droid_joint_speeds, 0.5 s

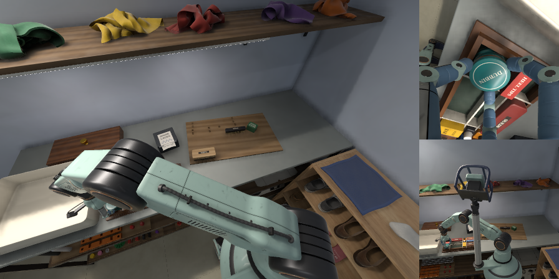R joints -57 60 68 -4 49 60, 343 537 65, 0 1 -100, 100 -1 0, 51, tips 0 -33 146, 30 17 146, -29 17 146. Torso joints 321. Base. Head -19 53. Camera 39 186 765, 57 -19 -80, -32 -95 0

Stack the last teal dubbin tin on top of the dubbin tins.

[0.00, 0.02, 0.00, 0.00, -0.02, 0.00, 0.74, 0.000, 0.000, 0.000, 0.000, 0.000, 0.000, -0.001, -0.003, 0.000, 0.000, 0.000, 0.000, 0.000, 0.00, 0.00]
